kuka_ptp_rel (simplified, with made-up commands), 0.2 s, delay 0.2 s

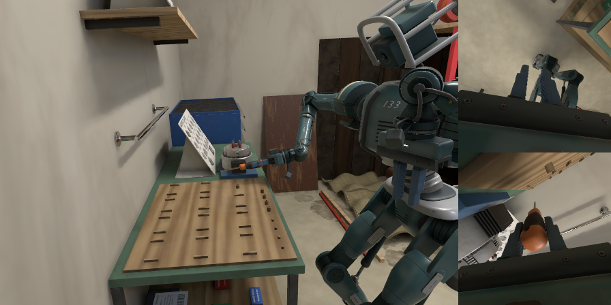R joints 73 84 -125 129 -47 -64 -40, 429 -363 88, 98 -10 -18, 14 96 25, 34. L joints 101 86 -72 126 109 -113 61, 298 361 266, -1 0 -100, 30 -95 -1, 21. Torso joints 325. Base. Camera 703 823 536, -13 -94 -30, -99 16 -5

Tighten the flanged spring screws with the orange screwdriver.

R: PTP_REL {A1 -5.60, A2 -2.51, A3 2.24, A4 -3.08, A5 -2.26, A6 -2.64, A7 0.67}
R: GRIP(26.8)
L: PTP_REL {A1 0.01, A2 -0.05, A3 0.10, A4 -0.02, A5 0.06, A6 -0.08, A7 0.05}
